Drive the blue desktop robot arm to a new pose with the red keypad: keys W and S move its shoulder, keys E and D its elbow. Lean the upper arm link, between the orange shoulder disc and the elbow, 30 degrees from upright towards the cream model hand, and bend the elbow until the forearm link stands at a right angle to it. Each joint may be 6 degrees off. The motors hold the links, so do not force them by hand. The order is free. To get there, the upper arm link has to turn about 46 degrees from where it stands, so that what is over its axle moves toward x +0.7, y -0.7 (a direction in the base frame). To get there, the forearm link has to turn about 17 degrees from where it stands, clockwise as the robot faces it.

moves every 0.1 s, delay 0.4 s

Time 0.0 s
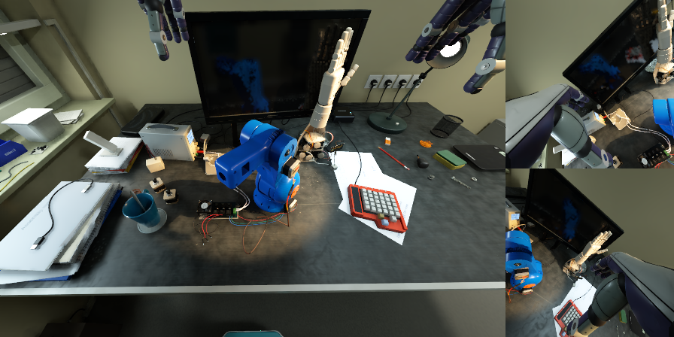C547 R566522321500600500499500600093t515490622i521603619m504605623r487605619l472601598e628515259 L464519345500600500501500400094t515510622i521397619m504395623r487394619l472398598e395504289

hold
Rt507504501i500503499m500501500
Rt534523501i501509496m500510498r500504498
Rt556553489i503523487m500522492r498514493l497504497
Rt551578469i505529479m500531485r497523486l494509493
Rt515586455i504526478m501534477r496529478l491515487
Rt486566461r497520483l492515485
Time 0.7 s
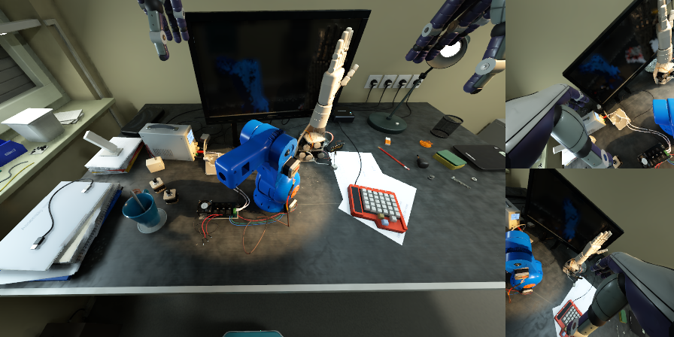C547 R566522321500600500499500600093t519492623i521605618m504606623r487606619l472601598e628515259 L464519345500600500501500400094t515510622i521397619m504395623r487394619l472398598e395504289

Rt480534479i501503497m500509492l495506494
Rt487510496m500498501r499505495l498502498
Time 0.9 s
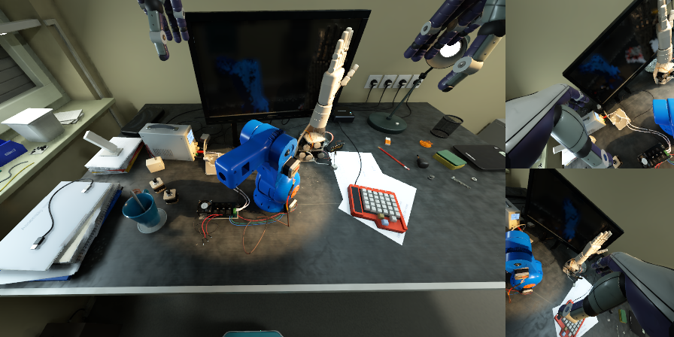C547 R566522321500600500499500600088t549511623i522614614m504615621r487611617l471602598e628515259 L464519345500600500501500400094t515510622i521397619m504395623r487394619l472398598e395504289

Rt496496508i501490510m500473519r500493506l499499501
Rt491489514i502487511m500422520r502450524l502478515
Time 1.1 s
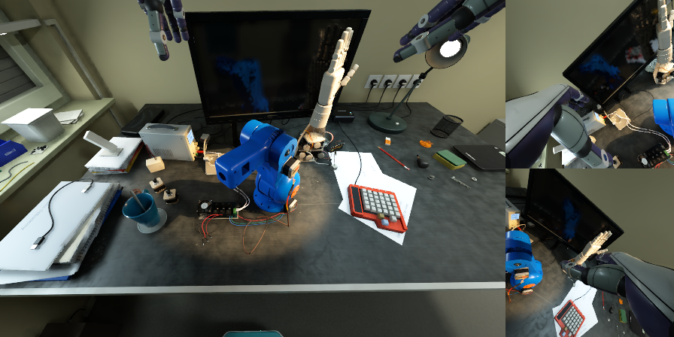C547 R566522321500600500499500600044t577581587i526637596m504643604r484633602l464614589e628515259 L464519345500600500501500400094t515510622i521397619m504395623r487394619l472398598e395504289

Rt483483516i502479516m501394486r506404505l511438515
Rt475482511i502484511m501413455r508404471l518420490
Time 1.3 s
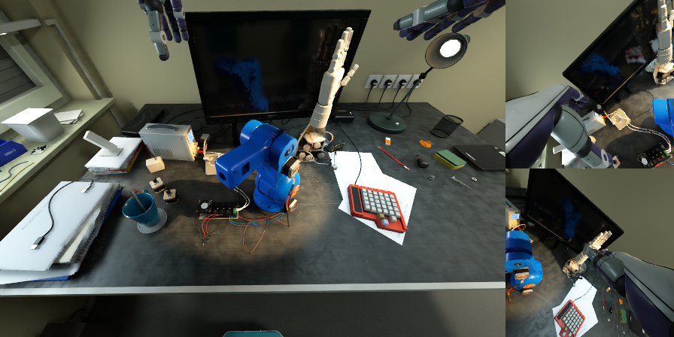C547 R566522321500600500498500600027t561601575i526638595m504648599r483639596l461618584e628515259 L464519345500600500501500400094t515510622i521397619m504395623r487394619l472398598e395504289

Rt482487508r501438455l516437469
Rt490494501i500493504r501477464l512470465
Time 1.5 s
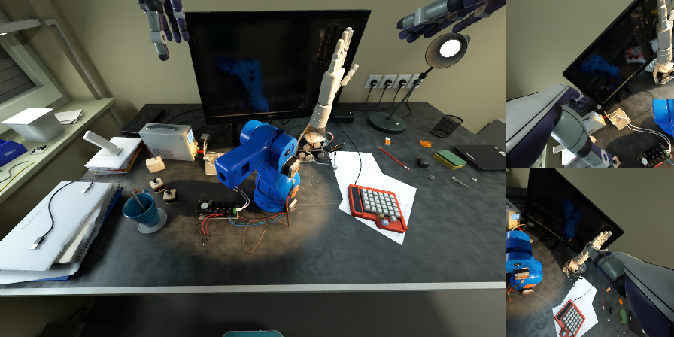C547 R566522321500600500498500600019t559598580i527633600m504632612r483635600l461617585e628515259 L464519345500600500501500400094t515510622i521397619m504395623r487394619l472398598e395504289

Rt497498501m500498492l506492481
Rt500499499
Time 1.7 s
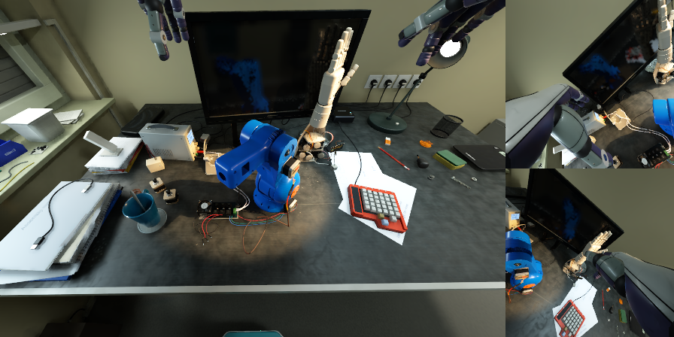C547 R566522321500600500498500600000t551591589i528624607m504572621r490589619l465593601e628515259 L464519345500600500501500400094t515510622i521397619m504395623r487394619l472398598e395504289

R504505500500501500500t501499500r500500497
R511513500500502500500r500500498l501500498
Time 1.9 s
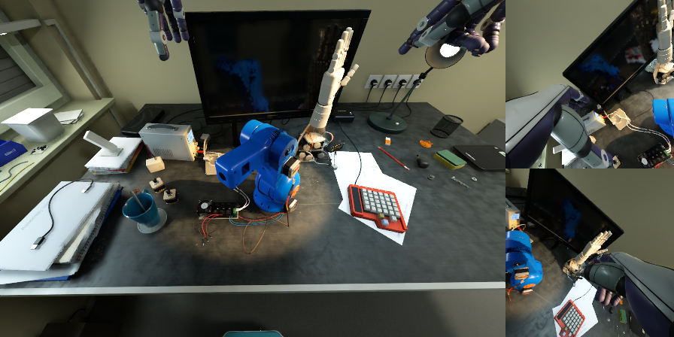C547 R566522321500600500499500600000t535581595i529615613m505531582r489532586l476537585e628515259 L464519345500600500501500400094t515510622i521397619m504395623r487394619l472398598e395504289

R519523499500504500500t500499500
R526532499500507500500
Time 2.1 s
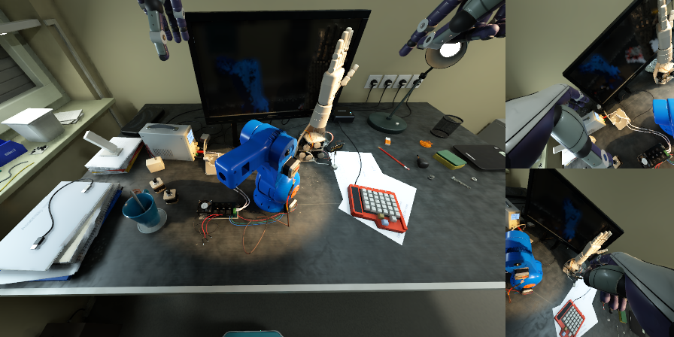C547 R566522321500600500499500600000t532579595i529611616m505529575r491526571l480529567e628515259 L464519345500600500501500400094t515510622i521397619m504395623r487394619l472398598e395504289

R529538500500508500500 L500499499
R529540500500507500500
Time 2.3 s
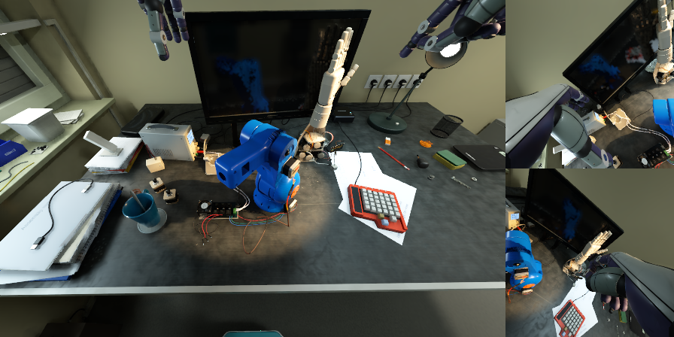C547 R568524321501600500500500600000t533579595i529611616m505529574r491526569l481529566e629517257 L464520345500600500501500400094t515510622i521397619m504395623r487394619l472398598e395504289

R528541500500507500500
R527541500501507500500
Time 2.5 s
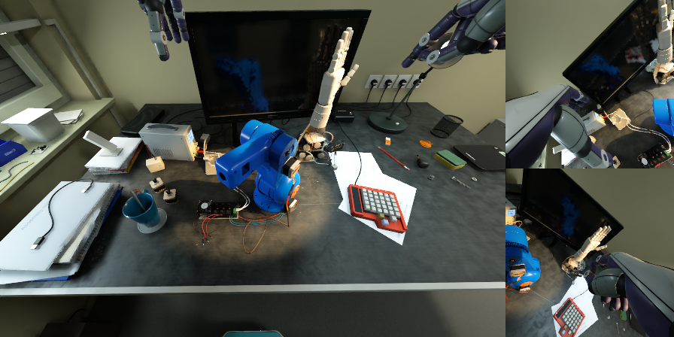C547 R572529321500600500503500600000t533578595i529611616m505529574r492526569l481528565e631520251 L464520345500600500501500400094t515510622i521397619m504395623r487394619l472398598e395504289

R527542501501508500500
R525543501500508500500
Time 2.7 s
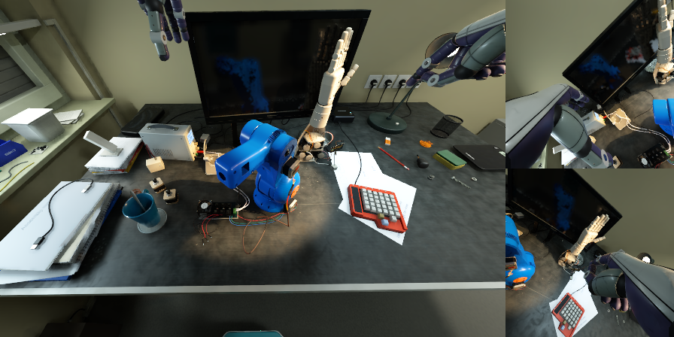C547 R579538321500600500509500600000t533578595i529611616m505529574r492526569l481528565e633524244 L464519345500600500501500400094t515510622i521397619m504395623r487394619l472398598e395504289

R524543500500507500500
R523544500500507500500
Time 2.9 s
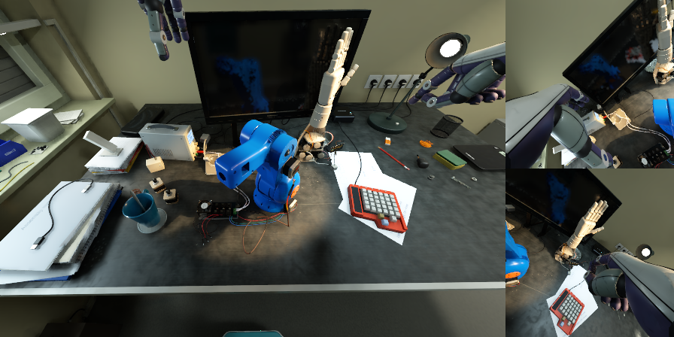C547 R583545321500600499513501599000t533578595i529611616m505529574r492526569l481528565e634525240 L464519345500600500501500400094t515510622i521397619m504395623r487394619l472398598e395504289

R522545500501508500500
R520545501501508500500e500504493
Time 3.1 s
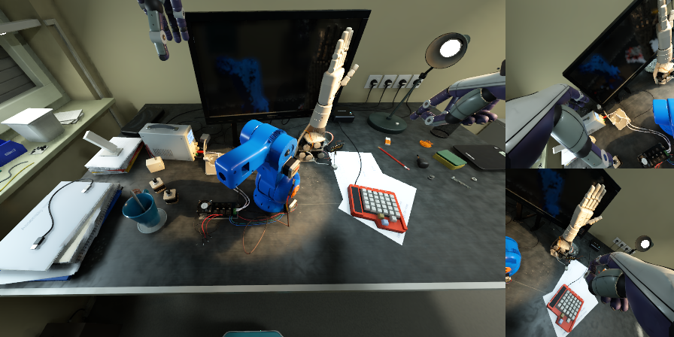C547 R591557321500600500520500598000t533578595i529611616m505529574r492526569l481528565e635528232 L464519345500600500501500400094t515510622i521397619m504395623r487394619l472398598e395504289

R519546501500507500500e500505498
R518547501500507500500
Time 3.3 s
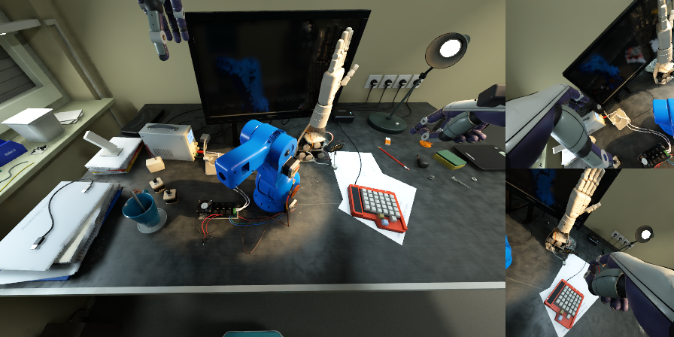C547 R596567321500600499525501597000t533578595i529611616m505529574r492526569l481528565e635528227 L464519345500600500501500400094t515510622i521397619m504395623r487394619l472398598e395504289

R516547501501508499500
R514548501501508499500
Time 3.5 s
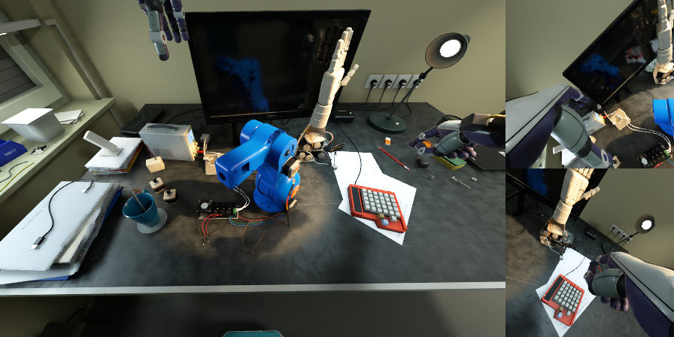C547 R599574322500600500530500595000t533578595i529611616m505529574r492526569l481528565e634529226 L464519345500600500501500400094t515510622i521397619m504395623r487394619l472398598e395504289

R513548501500507500500
R513549501500507500500
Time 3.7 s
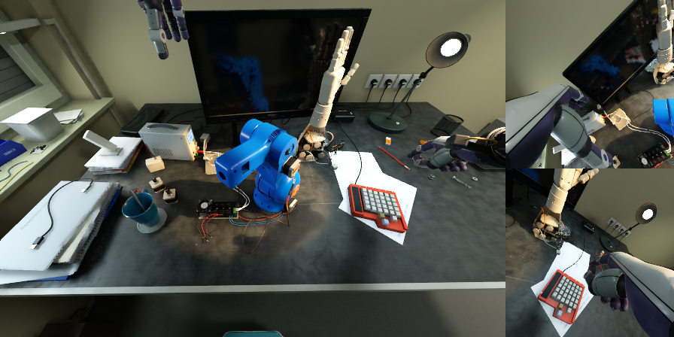C547 R604584322500600499535501594000t533578595i529611616m505529574r492526569l481528565e634529226 L464519345500600500501500400094t515510622i521397619m504395623r487394619l472398598e395504289

R511544501500507500500
R507537501500506500500
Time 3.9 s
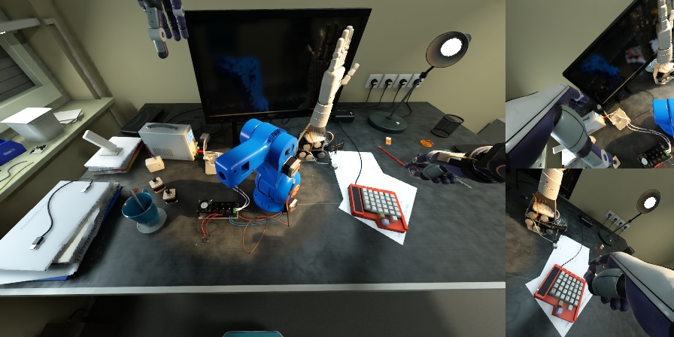C547 R607594322500600500540500592000t533578595i529611616m505529574r492526569l481528565e634529227 L464519345500600500501500400094t515510622i521397619m504395623r487394619l472398598e395504289

R504527501501504500500
R503518500501503500500
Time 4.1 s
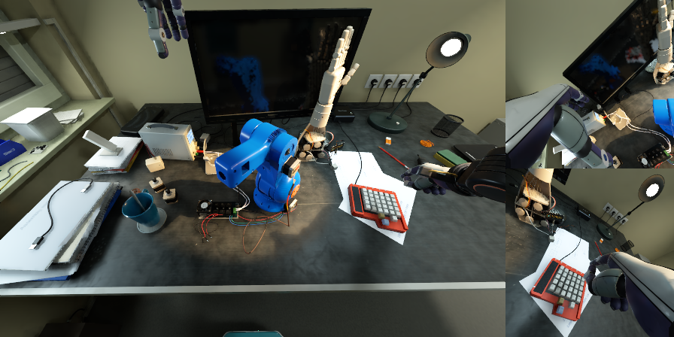C547 R611608322500600500546500589000t533578595i529611616m505529574r492526569l481528565e635531232 L464519345500600500501500400094t515510622i521397619m504395623r487394619l472398598e395504289

R502511500
R501505500
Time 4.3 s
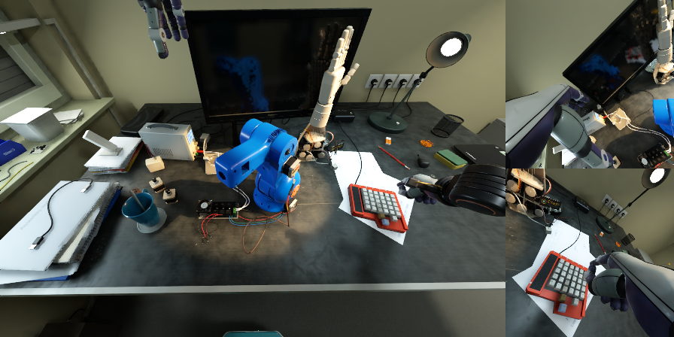C547 R613617323500600499551501586000t533578595i529611616m505529574r492526569l481528565e634533236 L464519345500600500501500400094t515510622i521397619m504395623r487394619l472398598e395504289

hold
hold
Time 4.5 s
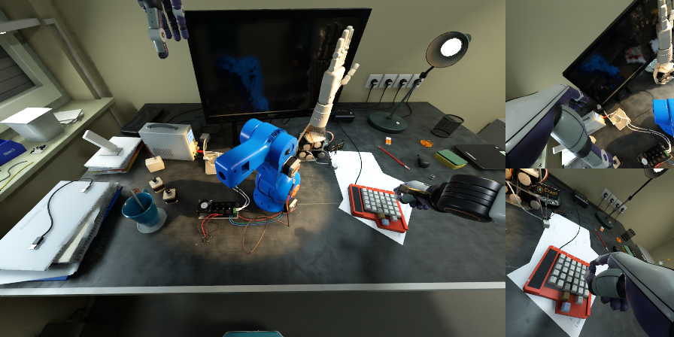C547 R614623323499600500553500585000t533578595i529611616m505529574r492526569l481528565e634534238 L464519345500600500501500400094t515510622i521397619m504395623r487394619l472398598e395504289

R500500500
R500500500
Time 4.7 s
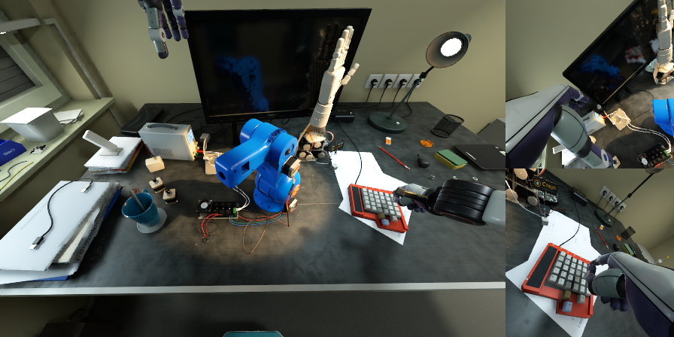C547 R614625323499600500554500584000t533578595i529611616m505529574r492526569l481528565e634534239 L464519345500600500501500400094t515510622i521397619m504395623r487394619l472398598e395504289

R499502500
R496510499
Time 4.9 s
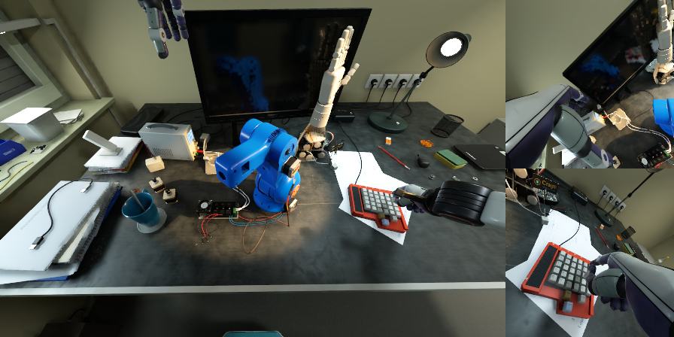C547 R614625323500600500554500584000t533578595i529611616m505529574r492526569l481528565e634534239 L464519345500600500501500400094t515510622i521397619m504395623r487394619l472398598e395504289

R493518498499501499500
R494519498
R497516499500500500500
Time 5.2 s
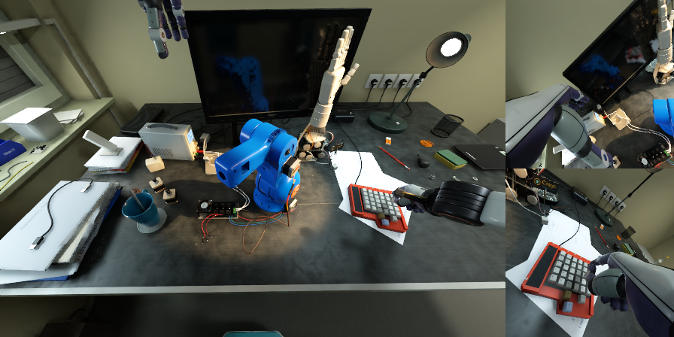C547 R614625323500600500554500584000t533578595i529611616m505529574r492526569l481528565e634534239 L464519345500600500501500400094t515510622i521397619m504395623r487394619l472398598e395504289

R499516499
R499515500
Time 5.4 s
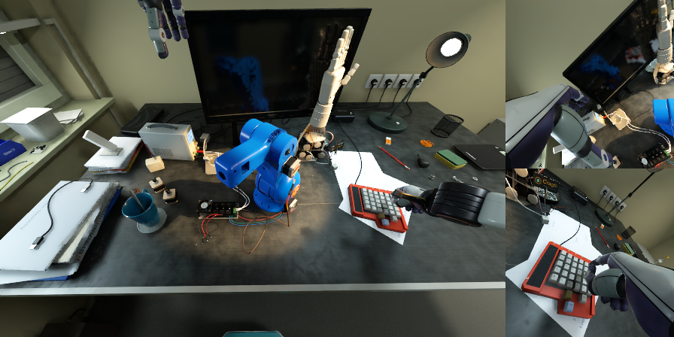C547 R614627323500600500554500584000t533578595i529611616m505529574r492526569l481528565e634535240 L464519345500600500501500400094t515510622i521397619m504395623r487394619l472398598e395504289

R499509500
Ri500501499
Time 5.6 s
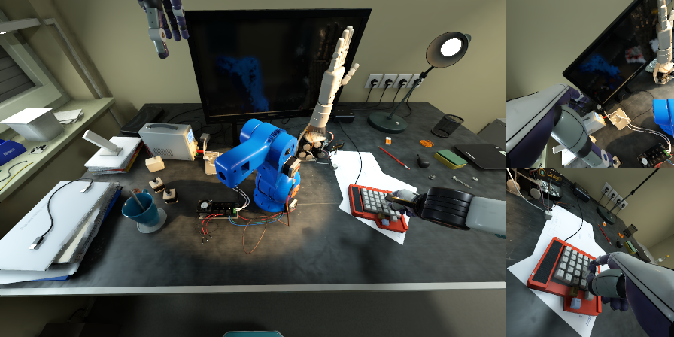C547 R612632323500600499555500584000t533578595i529611616m505529574r492526569l481528565e633537243 L464519345500600500501500400094t515510622i521397619m504395623r487394619l472398598e395504289

hold
hold
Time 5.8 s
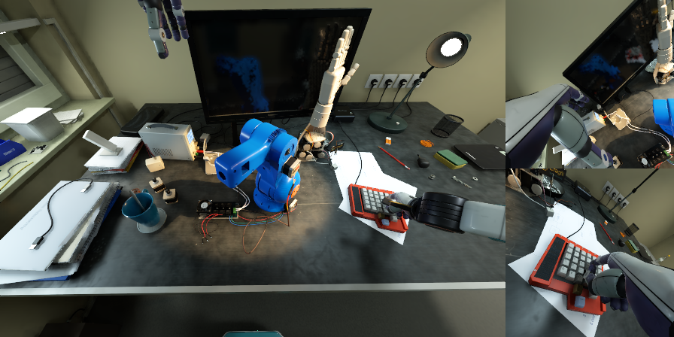C547 R612635323500600500554500584000t533578595i529611616m505529574r492526569l481528565e633538244 L464519345500600500501500400094t515510622i521397619m504395623r487394619l472398598e395504289

Ri500498500
Ri500498501
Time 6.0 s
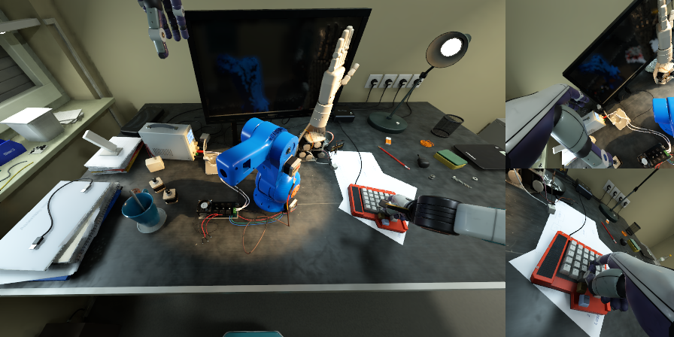C547 R612637323500600500554500584000t533578595i529611616m505529574r492526569l481528565e633539245 L464519345500600500501500400094t515510622i521397619m504395623r487394619l472398598e395504289

Ri500498501
Ri500498501
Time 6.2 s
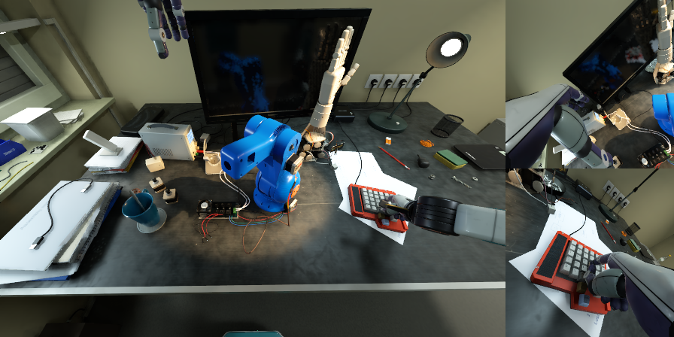C547 R612637323500600500554500584000t533578595i529612615m505529574r492526569l481528565e633539246 L464519345500600500501500400094t515510622i521397619m504395623r487394619l472398598e395504289

hold
Ri500498501
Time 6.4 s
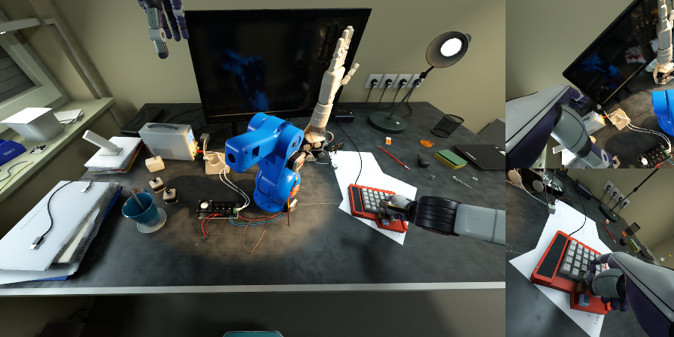C547 R612637323500600500554500584000t533578595i529611615m505529574r492526569l481528565e633539245 L464519345500600500501500400094t515510622i521397619m504395623r487394619l472398598e395504289

Ri500498501
hold
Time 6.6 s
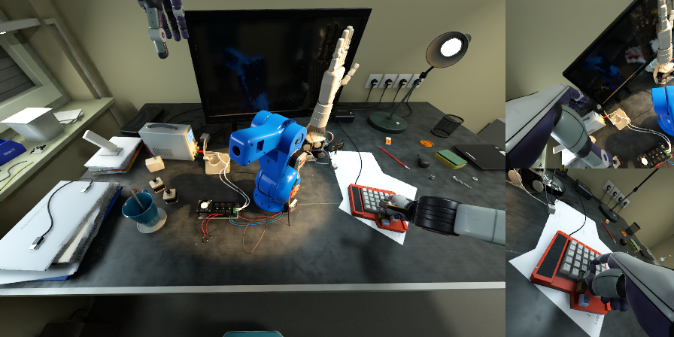C547 R612637323500600500554500584000t533578595i529611615m505529574r492526569l481528565e633539246 L464519345500600500501500400094t515510622i521397619m504395623r487394619l472398598e395504289

hold
hold
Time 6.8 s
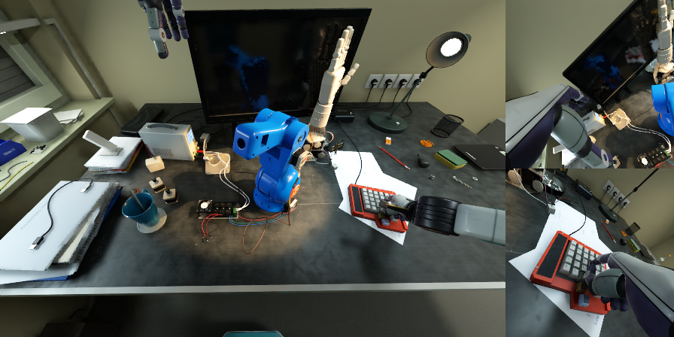C547 R612637323500600500554500584000t533578595i529611615m505529574r492526569l481528565e633539245 L464519345500600500501500400094t515510622i521397619m504395623r487394619l472398598e395504289

Ri500497501
hold
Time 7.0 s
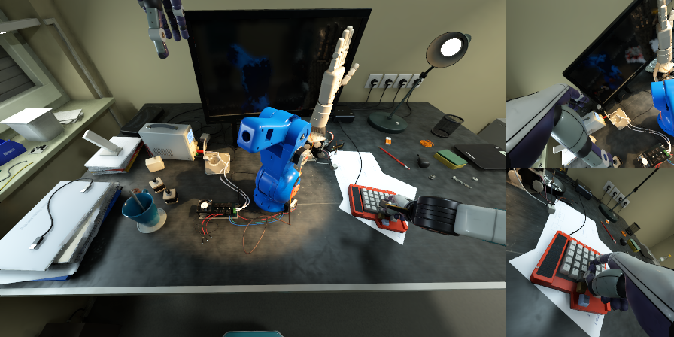C547 R612637323500600500554500584000t533578595i529611615m505529574r492526569l481528565e633539245 L464519345500600500501500400094t515510622i521397619m504395623r487394619l472398598e395504289

hold
hold
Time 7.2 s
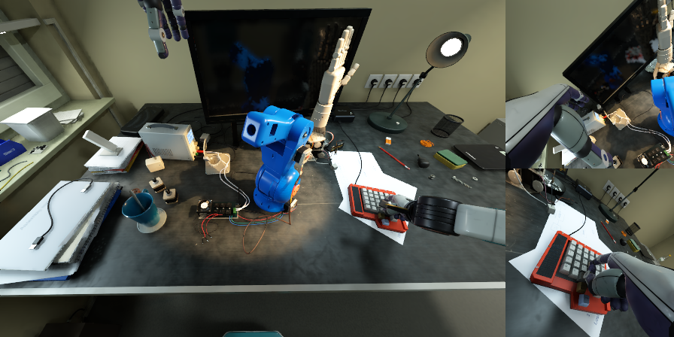C547 R612637323500600500554500584000t533578595i529611615m505529574r492526569l481528565e633539245 L464519345500600500501500400094t515510622i521397619m504395623r487394619l472398598e395504289

hold
hold
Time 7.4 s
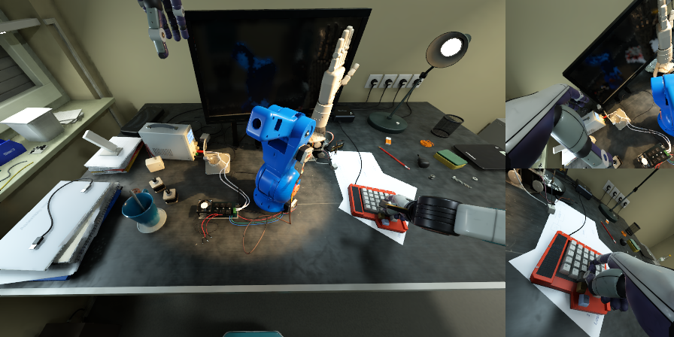C547 R612637323500600500554500584000t533578595i529611615m505529574r492526569l481528565e633539245 L464519345500600500501500400094t515510622i521397619m504395623r487394619l472398598e395504289

Ri499498501
hold
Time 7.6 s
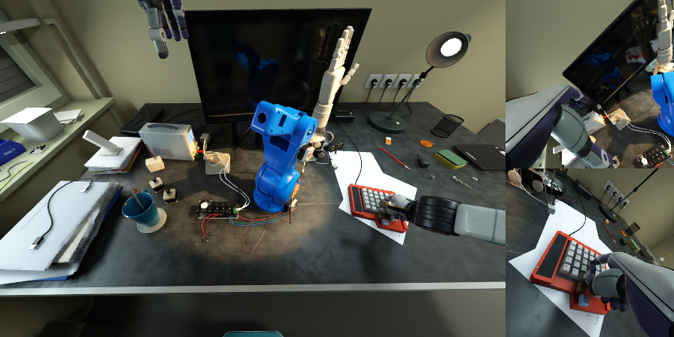C547 R612637323500600500554500584000t533578595i529610615m505529574r492526569l481528565e633539245 L464519345500600500501500400094t515510622i521397619m504395623r487394619l472398598e395504289

hold
hold
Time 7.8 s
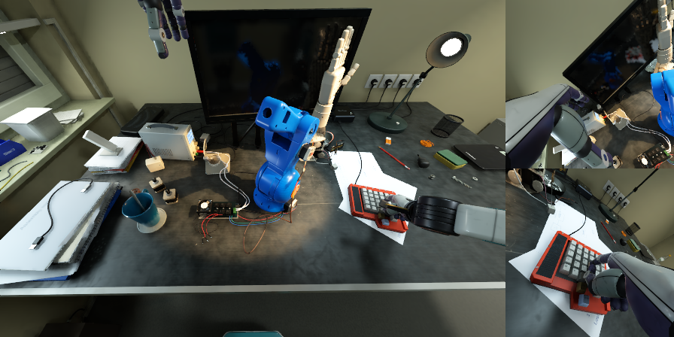C547 R612637323500600500554500584000t533578595i529610615m505529574r492526569l481528565e633539245 L464519345500600500501500400094t515510622i521397619m504395623r487394619l472398598e395504289

R500497500
R500494500
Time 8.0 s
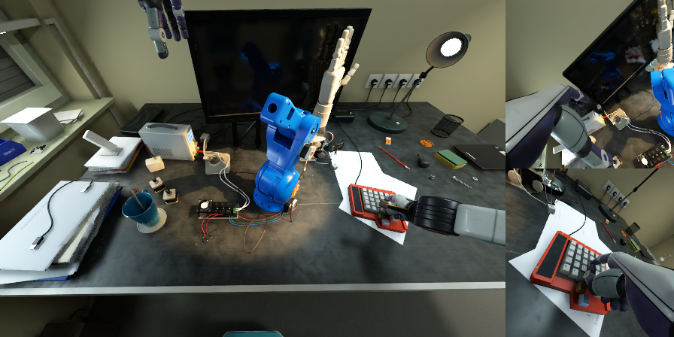C547 R612637323500600500554500584000t533578595i529610615m505529574r492526569l481528565e633539245 L464519345500600500501500400094t515510622i521397619m504395623r487394619l472398598e395504289

R500491500i500498501
R500490500
